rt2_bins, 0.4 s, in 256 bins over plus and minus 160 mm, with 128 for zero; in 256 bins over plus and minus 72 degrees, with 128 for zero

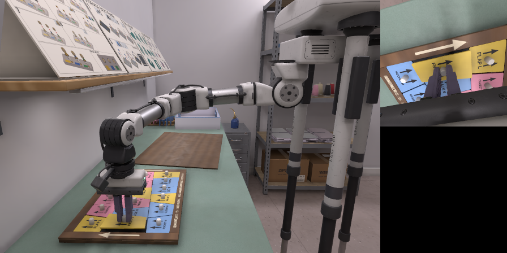R 739 328 42, 0 0 -100, 100 -1 0, 12. Base. Camera 554 872 410, 3 -97 -23, -100 -3 -1

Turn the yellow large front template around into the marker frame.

0 128 128 120 128 128 128 255 128 128 128
